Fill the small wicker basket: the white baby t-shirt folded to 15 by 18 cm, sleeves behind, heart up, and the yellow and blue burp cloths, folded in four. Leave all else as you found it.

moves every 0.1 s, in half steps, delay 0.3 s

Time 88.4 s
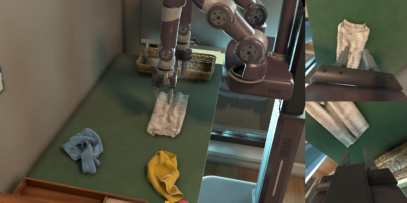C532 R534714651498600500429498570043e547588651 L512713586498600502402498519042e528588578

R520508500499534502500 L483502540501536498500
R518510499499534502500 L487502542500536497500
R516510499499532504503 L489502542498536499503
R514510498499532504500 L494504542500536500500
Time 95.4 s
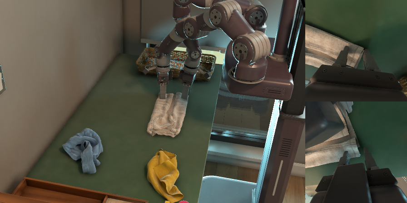C532 R543742646490600497528505596046e532617647 L515743648503600493497507600045e546640611

R501492498493500503500 L502492501508500499500
R503490500490500503500 L500488500511500498500
R504488501489500502500 L500486503514500498500
R504486501488500503500 L500486503514500498500
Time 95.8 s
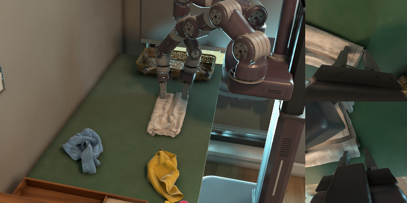C532 R543742646490599496528507596046e532617647 L515743648504600494497506600045e546640611

R503486500488500503500 L500486503514500498500
R503486500488498503500 L500486503514500498500
R504486501488498503500 L500486503514500498500
R504488501489500502500 L499488502511500498500
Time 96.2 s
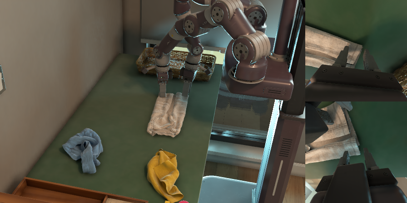C532 R544739646488598487528516595046e533615654 L515740649505600504497496600045e545636608

R503492500 L500490500508500499500
R501494498497500500500
hold
hold
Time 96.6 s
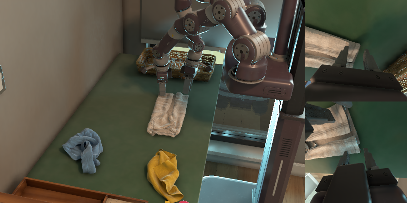C532 R544737647486597479527524593046e534614661 L515738650507599513497487599045e545633605

hold
L502498501497500500500
L502500501493500503500
L502502501489502502500
L501504498486502502500
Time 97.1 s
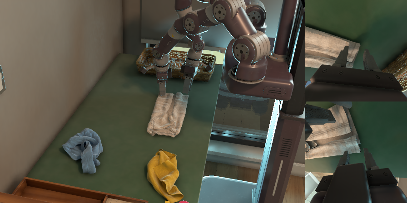C532 R544737647486597479527525593046e534613662 L515737650507599514497486599045e545633604

L501506498485500504500
L502508497486500505500
L502512497489500505500
L501516498493500503500
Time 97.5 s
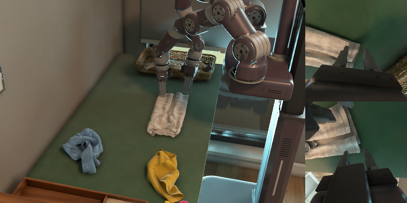C532 R544737647486597479527524593046e534613662 L515738650506600507498494600045e545634607

L501514498
L501510496
L501504498
hold
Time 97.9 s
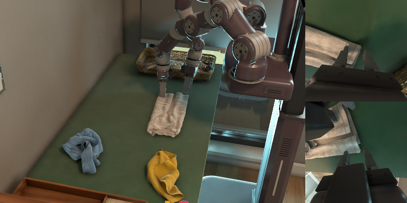C532 R544737647486597479527524593046e534613662 L515741650503600498498502600045e545638610

hold
hold
L501502498
L501504498
